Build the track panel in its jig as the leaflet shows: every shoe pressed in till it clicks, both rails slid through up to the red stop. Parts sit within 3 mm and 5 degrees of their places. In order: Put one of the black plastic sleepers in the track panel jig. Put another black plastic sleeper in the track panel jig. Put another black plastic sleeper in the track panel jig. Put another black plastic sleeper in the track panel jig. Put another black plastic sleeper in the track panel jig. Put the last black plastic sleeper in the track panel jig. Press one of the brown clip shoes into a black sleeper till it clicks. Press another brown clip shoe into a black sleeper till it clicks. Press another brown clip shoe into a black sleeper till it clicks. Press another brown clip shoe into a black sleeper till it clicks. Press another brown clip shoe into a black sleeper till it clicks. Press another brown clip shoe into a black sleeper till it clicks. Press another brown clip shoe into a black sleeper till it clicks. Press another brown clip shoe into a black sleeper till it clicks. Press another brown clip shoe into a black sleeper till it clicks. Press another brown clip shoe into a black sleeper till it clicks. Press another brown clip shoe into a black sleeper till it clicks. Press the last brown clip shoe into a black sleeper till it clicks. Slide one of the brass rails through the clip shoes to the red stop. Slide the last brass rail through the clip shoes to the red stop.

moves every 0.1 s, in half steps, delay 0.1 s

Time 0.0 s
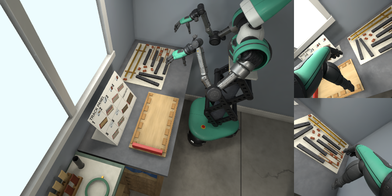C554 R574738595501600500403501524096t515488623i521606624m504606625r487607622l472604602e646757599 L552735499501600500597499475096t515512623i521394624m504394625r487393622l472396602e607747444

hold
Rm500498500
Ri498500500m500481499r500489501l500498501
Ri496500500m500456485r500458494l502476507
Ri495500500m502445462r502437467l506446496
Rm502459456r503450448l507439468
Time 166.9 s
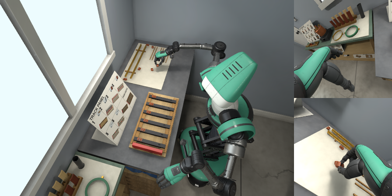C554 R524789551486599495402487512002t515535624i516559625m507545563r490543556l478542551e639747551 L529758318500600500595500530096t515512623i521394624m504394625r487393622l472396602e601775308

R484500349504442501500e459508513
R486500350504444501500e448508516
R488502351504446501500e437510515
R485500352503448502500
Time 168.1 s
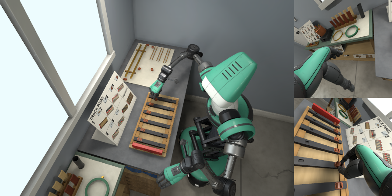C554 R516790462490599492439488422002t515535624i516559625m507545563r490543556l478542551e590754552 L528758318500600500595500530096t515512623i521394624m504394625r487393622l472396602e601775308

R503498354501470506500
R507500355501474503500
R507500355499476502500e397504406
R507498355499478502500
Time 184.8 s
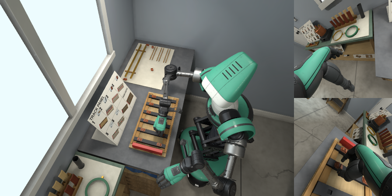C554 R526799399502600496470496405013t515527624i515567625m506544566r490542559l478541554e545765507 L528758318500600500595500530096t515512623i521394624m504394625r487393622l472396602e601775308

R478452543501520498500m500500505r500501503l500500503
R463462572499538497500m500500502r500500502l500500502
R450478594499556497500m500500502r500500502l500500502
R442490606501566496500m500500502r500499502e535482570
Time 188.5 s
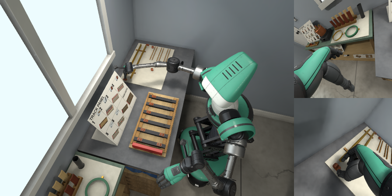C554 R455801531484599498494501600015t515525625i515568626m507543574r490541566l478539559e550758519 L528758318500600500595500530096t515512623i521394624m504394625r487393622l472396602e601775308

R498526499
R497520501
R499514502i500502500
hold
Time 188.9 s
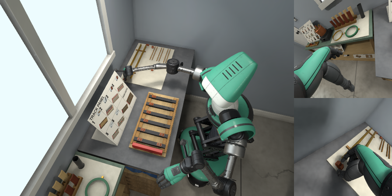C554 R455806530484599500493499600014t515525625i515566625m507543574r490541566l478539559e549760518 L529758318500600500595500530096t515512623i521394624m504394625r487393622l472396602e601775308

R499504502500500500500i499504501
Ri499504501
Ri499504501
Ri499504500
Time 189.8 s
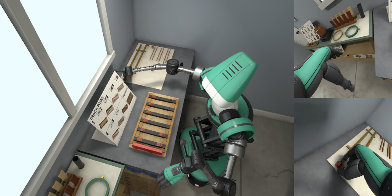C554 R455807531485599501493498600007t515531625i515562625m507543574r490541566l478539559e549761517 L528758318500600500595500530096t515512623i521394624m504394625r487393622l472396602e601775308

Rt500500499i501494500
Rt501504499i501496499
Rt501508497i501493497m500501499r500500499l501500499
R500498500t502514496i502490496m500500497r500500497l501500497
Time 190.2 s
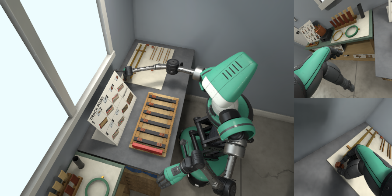C554 R455807531484599500493499600005t515531625i516559626m507543574r490541566l478539559e549760517 L528758318500600500595500530096t515512623i521394624m504394625r487393622l472396602e601775308

R501494498
R503488499t501509498i501493498m500500497r500500497
R502484501t501505499i500496499m500500497r500500497l500500498
R500480500m500500497l500500498
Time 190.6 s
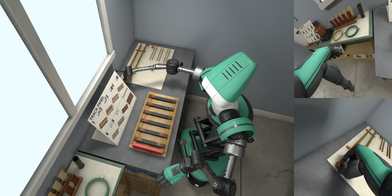C554 R455806531484599500493499600002t515534624i516559625m507543571r490540563l479539556e549760517 L528758318500600500595500530096t515512623i521394624m504394625r487393622l472396602e601775308

R500478500m500500497r500501498l500501498
R500482500t501505499
R500490500
hold
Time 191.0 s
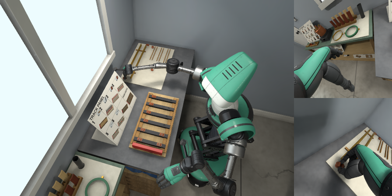C554 R455802531484599500493499600003t515534624i516560626m507544567r490541560l479540554e549759517 L528758318500600500595500530096t515512623i521394624m504394625r487393622l472396602e601775308

hold
hold
R505478496
R510456490500498500500
R521436473502488501500
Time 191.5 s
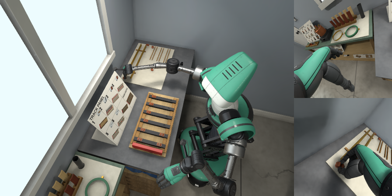C554 R455801530485599500493499600003t515534624i516560626m507544567r490541560l479541554e549758518 L528758318500600500595500530096t515512623i521394624m504394625r487393622l472396602e601775308

R532436454503476499500e526476544
R545456434503458499500t502505498i501494498
R556482422503442499500t502507498i501493498m500501499r500501499
R561498414503434499500t502508498i501492498m500501498r500501498l500500499
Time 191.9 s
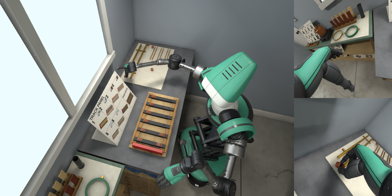C554 R461790522484599499478497597003t515534624i516559626m507544567r490541560l479541554e554755526 L528758318500600500595500530096t515512623i521394624m504394625r487393622l472396602e601775308

R562500412501432498500t501509497i501491497m500500497l500501498
R562500409502432497500t501510497i501490496m500500497r500501498
R561500411504432498500t502511497i502489496r499501498l500501498
R561500411503434499500
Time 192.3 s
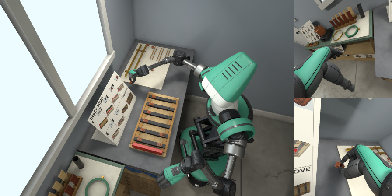C554 R473789504486599495437495577003t515534624i516558625m507544564r490542558l478541552e564756537 L528758318500600500595500530096t515512623i521394624m504394625r487393622l472396602e601775308

R561500411502434501500e537494530
R561502411502432501500
R561500411502432501500
R561500411502432501500
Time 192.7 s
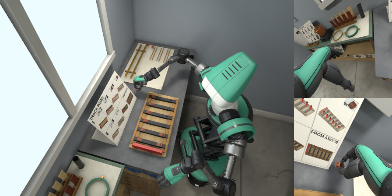C554 R485789486489599492409493541002t515534624i516558625m507545563r489543556l478542551e571756542 L528758318500600500595500530096t515512623i521394624m504394625r487393622l472396602e601775308

R561500411502432501500
R561502411501432503500
R559500410499432502500
R559500410499432502500
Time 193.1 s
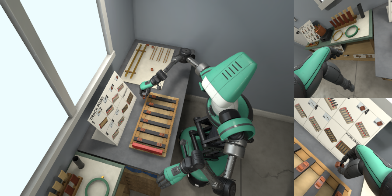C554 R497789468492599489400491496002t515534624i517558625m507545563r489543556l478542551e574756544 L528758318500600500595500530096t515512623i521394624m504394625r487393622l472396602e601775308

R559500410499432502500e490498493
R560500408501432503500
R560498408498432503500
R562500409498432503500
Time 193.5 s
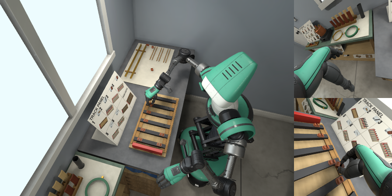C554 R509789450496599487413490452002t515534624i517558625m507545563r489543556l478542551e572756543 L528758318500600500595500530096t515512623i521394624m504394625r487393622l472396602e601775308

R558500411498434503500
R559500410498434503500
R558504411497436501500e451510455
R552518420497446501500e457512456
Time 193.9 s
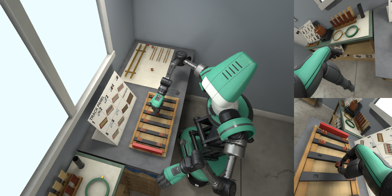C554 R521789432501599485444488418002t515534624i517558625m507545563r489543556l478542551e564759537 L528758318500600500595500530096t515512623i521394624m504394625r487393622l472396602e601775308

R543532433497460501500
R530536455497478501500
R519532476t502510497i501491497m500501499r500500499
R506518492t502509497i500493497
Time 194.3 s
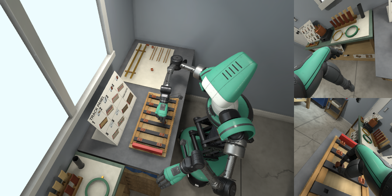C554 R530795418505599485471487405002t515534624i517558625m507545563r489543556l478542551e557762529 L528758318500600500595500530096t515512623i521394624m504394625r487393622l472396602e601775308

Rt502505499i500496499m499500500
R500502500m500499502r500500502l501499501
Rt501504499m500499503r500499502l501499502
Rr500499503
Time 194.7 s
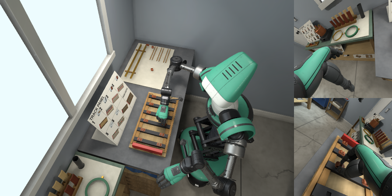C554 R531797417505599484471486405003t516534624i516559625m506545563r490543556l478542551e557763528 L528758318500600500595500530096t515512623i521394624m504394625r487393622l472396602e601775308

R502504501
R502514501501500503500
R501518503502498504500
R501514503
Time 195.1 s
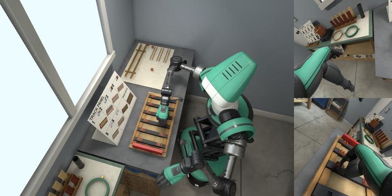C554 R531798417504599484471486405003t516534624i516559625m507544565r490542559l479541553e557763529 L528758318500600500595500530096t515512623i521394624m504394625r487393622l472396602e601775308

R503508502
R507504505t500505499m500500501l500500501
R505504503503502495500
R498504499510502485500
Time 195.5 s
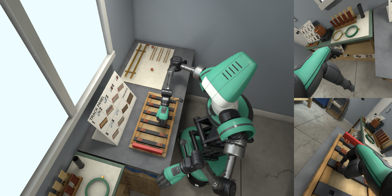C554 R531801418503599485472487405003t516534624i516559626m507544566r490542559l478541553e558764529 L528758318500600500595500530096t515512623i521394624m504394625r487393622l472396602e601775308

R496506495514500480500
R495508494511500488500t501505498i501492497
R497510498506500495500t501506498i501491497m500500499r500501499l501500499
R498514499503500499500t501508497i501491497m500500498r500501498l500501498
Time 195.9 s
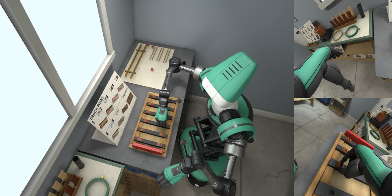C554 R531801417513599492470496405002t515534624i516559625m507544566r490542559l478541554e554764525 L528758318500600500595500530096t515512623i521394624m504394625r487393622l472396602e601775308

R499516502t501510497i502491497m500500497r500501497
R499516502t501511497i502490497m500501498l500501498
R499516502
hold
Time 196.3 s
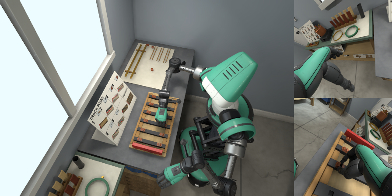C554 R531802417513599492470496405003t516534624i516558625m507545563r490543557l478542551e554764525 L529758318500600500595500530096t515512623i521394624m504394625r487393622l472396602e601775308

Rm500500499
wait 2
R501510503t500505499i500495499
R501506503t500501500i500500501m500500501
R499502502t500499500i500501500
R499502502t500498500i500502500
R499500502t500497500i500502500
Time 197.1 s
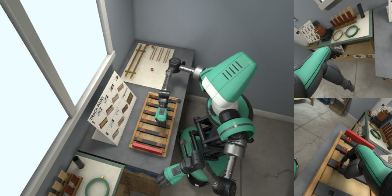C554 R531801417513599493470497405004t516534624i516559626m507545563r490543556l478542551e554764524 L529758318500600500595500530096t515512623i521394624m504394625r487393622l472396602e601775308

R499496502t500497500i500503500
R496488502t499492500i499508500m500500502r500499502l501498502
R496478502t500494500i499509499m500499506r500498506l500499503
R497464508t499496500i499505500m500499504r500499505l501498506
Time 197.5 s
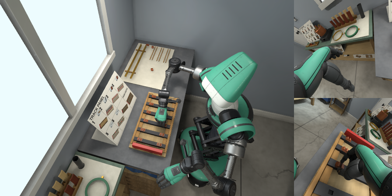C554 R530801417513599493470497405010t516529624i516563625m507545564r490542557l478541551e554764524 L528758318500600500595500530096t515512623i521394624m504394625r487393622l472396602e601775308

R495452518500502500500m499500506l500500504e505474511
R483450546502514501500m499500505r500500502l500500502
R473458579503526502500m500500505r500500502l500500502
R463478611503538502500r500500502
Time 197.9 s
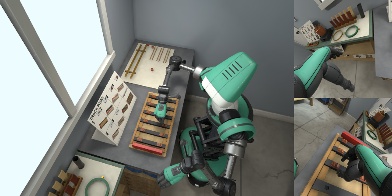C554 R529792422512599493467497406016t515525624i515569625m506544571r490541562l478540557e555759527 L528758318500600500595500530096t515512623i521394624m504394625r487393622l472396602e601775308

R455492629504546505500r500500502
R451500636507550505500m500500501r500500502l501500501
R451500636507550505500
R451498636507550505500r500499501
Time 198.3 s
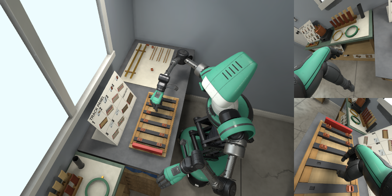C554 R520790446507599492441498420016t515525624i515569625m507544574r490541565l478540558e571757542 L528758319500600500595500530096t515512623i521394624m504394625r487393622l472396602e601775308

R451500636508552503500r500499501l500499501
R451500636506552502500
R451500636507552500500
R451498636509550501500
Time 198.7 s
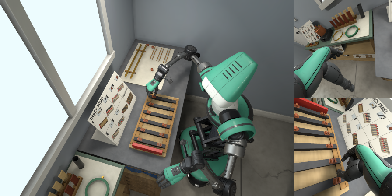C554 R510789473503600495416499446016t515525624i515569625m507544574r490540566l479539559e586755551 L528758318500600500595500530096t515512623i521394624m504394625r487393622l472396602e601775308

R452500632509550501500
R457510616507542500500
R465520595504532501500
R477526562503520499500
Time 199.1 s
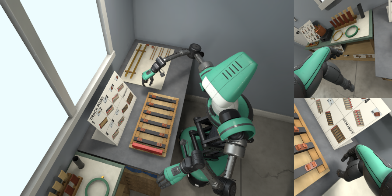C554 R501790500501600499403501476016t515525624i515569625m507544574r490540566l479539560e594753553 L528758318500600500595500530096t515512623i521394624m504394625r487393622l472396602e601775308

R486528534
R494518513502502501500
hold
hold
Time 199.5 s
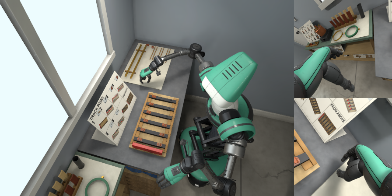C554 R497795509502600500401502485016t515525624i515569625m507544574r490540566l479539560e595753554 L528758318500600500595500530096t515512623i521394624m504394625r487393622l472396602e601775308

hold
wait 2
B498495500
B494487500
B490477500
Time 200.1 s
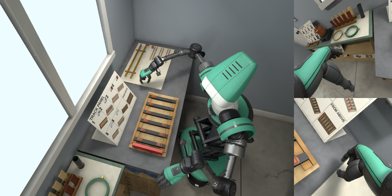C554 R497795509501600500401501485016t515525624i515569625m507544574r490540566l479539560e595753554 L528758318500600501595500530096t515512623i521394624m504394625r487393622l472396602e601775309

B486468499
B483460499
B480455500
B479452500
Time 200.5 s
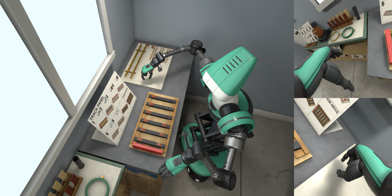C554 R501795522501600500401501485016t515525624i515569625m507544574r490540566l479539560e599753567 L532758331500600501596500530096t515512623i521394624m504394625r487393622l472396602e605775322

B478450499
B478450499
B479453500
B482459500
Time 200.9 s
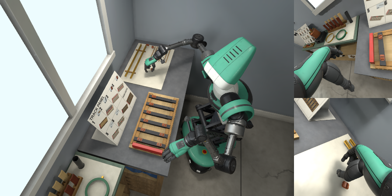C554 R507795543501600500401501485016t515525624i515569625m507544574r490540566l479539560e605753588 L538758353500600500596500529096t515512623i521394624m504394625r487393622l472396602e610775342

B485466499
B489474499
B493484500
hold
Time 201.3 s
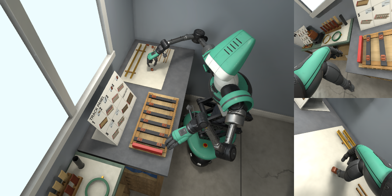C554 R512795558501600500401501485016t515525624i515569625m507544574r490540566l479539560e610753603 L542757368500600500596500529096t515512623i521394624m504394625r487393622l472396602e615775357

hold
hold
hold
hold
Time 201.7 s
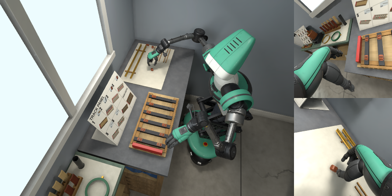C554 R512795559501600500401501485016t515525624i515569625m507544574r490540566l479539560e610753604 L542758369500600501596500529096t515512623i521394624m504394625r487393622l472396602e615775359

hold
hold
hold
hold
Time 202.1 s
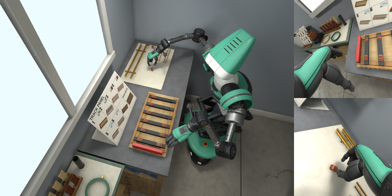C554 R512795560501600500401501485016t515525624i515569625m507544574r490540566l479539560e610753604 L542758369500600500596500529096t515512623i521394624m504394625r487393622l472396602e615775359

hold
R499516502502504494500
R497532501504506491500
R497542501506508487500
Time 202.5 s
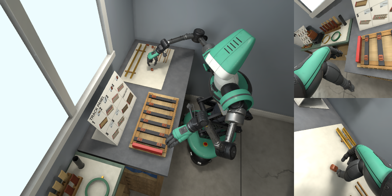C554 R512797560504600501401504487016t515525624i515569625m507544574r490540566l479539560e609754604 L543758369500600500596500529096t515512623i521394624m504394625r487393622l472396602e615775359

R496540502506508487500
R499536502
R502530501
R503520499500500500500
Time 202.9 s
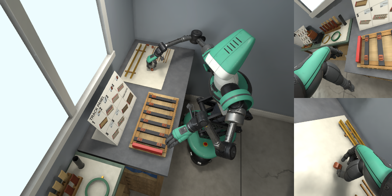C554 R512805560511599504401511491016t515525624i515569625m507544574r490540566l479539560e605756603 L542758369500600500596500529096t515512623i521394624m504394625r487393622l472396602e615775359

R503512499
hold
hold
hold
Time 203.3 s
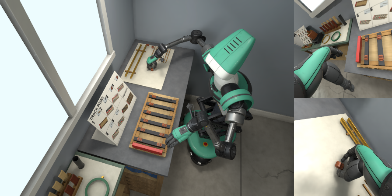C554 R512807560511599504401511491016t515525624i515569625m507544574r490540566l479539560e605756603 L542758369500600500596500529096t515512623i521394624m504394625r487393622l472396602e615775359

Rt500502500i500497500
Rt500505500i500495500
Ri500495500
Rt500504500i500495500
Rt500504500i500495500
Ri501495500
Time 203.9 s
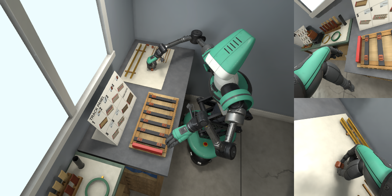C554 R512807560510599504401511491009t515530624i515563626m507544574r490540566l479539560e605756603 L542758369500600500596500529096t515512623i521394624m504394625r487393622l472396602e615775359

Rt500504500i501494500
Rt500501500i500498500
Rt500505499i500494498m500500499r500500499l500500499
Rt500509497i501491496m500500497r500500497l501500497
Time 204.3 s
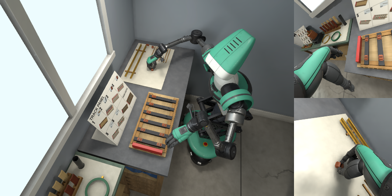C554 R512807560510599504401511491005t515532625i516560626m507544574r490540566l479539560e605756603 L542758369500600500596500529096t515512623i521394624m504394625r487393622l472396602e615775359

Rt501510497i502490496
R500496500t501513496i502488496m500500497r500500497l501501497
R500492500m500500497r500500497l501501497
R500484500t501512497m500500497
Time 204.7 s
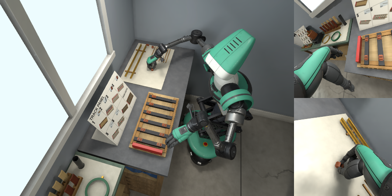C554 R512807560511599504401511491003t515534624i516558625m507544571r490540563l479539557e605756603 L542758369500600500596500529096t515512623i521394624m504394625r487393622l472396602e615775359

R500480500m500500497r500500497l500500498
R500476500
R501472498m500500497r500501497l500500498
R503460495
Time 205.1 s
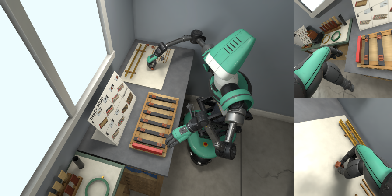C554 R512804560510599504401511491002t515534624i516558625m507544568r490540560l479540554e605756603 L542758369500600500596500529096t515512623i521394624m504394625r487393622l472396602e615775359

R503448485m500500497r500501498l500501498
R509440458499492502500
R517444425501482503500m500500497r500501499l500501499
R524462390501470506500
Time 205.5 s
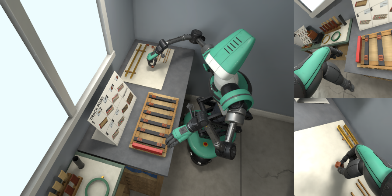C554 R513794556510599503401510489002t515534624i516558625m507544565r490541557l479541552e604755602 L542758369500600500596500529096t515512623i521394624m504394625r487393622l472396602e615775359

R526484365500462507500
R530498353499458509500m500501500r499501499l500501500e448508474
R531500352497458508500e443508471
R533498353497458508500e435510461
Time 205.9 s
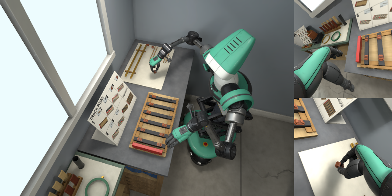C554 R518789532504600506406506466002t515534624i516558625m507545563r490542557l478541551e595756599 L542758369500600500596500529096t515512623i521394624m504394625r487393622l472396602e615775359

R533500353495458507500e433516457
R530498353494458508500e429514444
R531500354494456508500e429516437
R531500354494456508500e430516428
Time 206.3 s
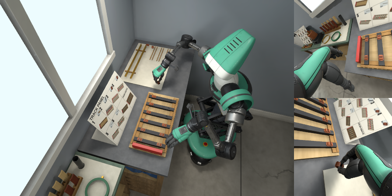C554 R523789502497600504420500440003t515534624i516558625m507545563r490542556l478542551e581759589 L542758369500600500596500529096t515512623i521394624m504394625r487393622l472396602e615775359

R531500354493458507500e433516421
R530498353493458507500e436514413
R529498355493458507500e442514405
R529498355491458506500e449512400
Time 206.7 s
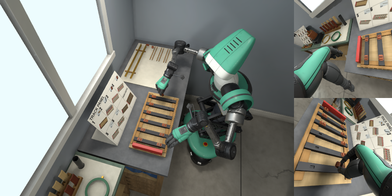C554 R529789472492600498441494419003t515534624i516558625m507545563r490542556l478542551e567762573 L542758369500600500596500529096t515512623i521394624m504394625r487393622l472396602e615775359

R528504359491460506500e459512400
R524518379492466504500e471516410
R519532404493476503500
R510538439494488501500
